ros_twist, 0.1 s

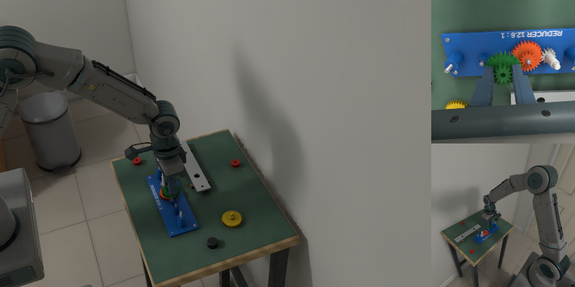R 531 -65 83, 0 0 -100, -5 100 0, 23. Base. Camera 333 -948 1014, 26 70 -66, 93 -37 -2

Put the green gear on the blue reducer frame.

twist: {linear: {x: 0.002, y: 0.005, z: -0.008}, angular: {x: 0.00, y: 0.00, z: 0.00}}
gripper: {position: 0.000}
cmd_vel: {linear: {x: 0.000, y: 0.000}, angular: {z: 0.00}}
